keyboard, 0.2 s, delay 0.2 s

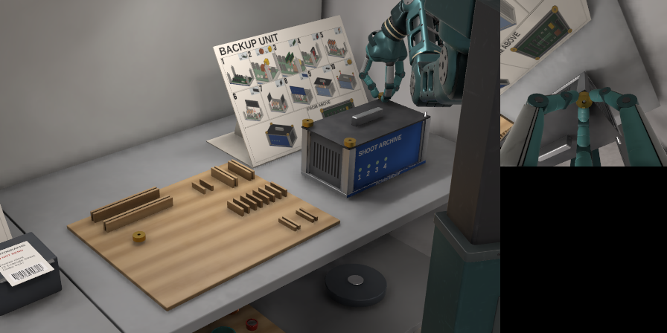R 322 676 1676, 0 100 0, 90 0 -44, 19, tips 0 -17 150, 16 9 151, -15 9 151. Base. Camera 816, 0 46 89, 100 1 0

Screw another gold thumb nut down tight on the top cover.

> e4 x15 index -1 -1 -2
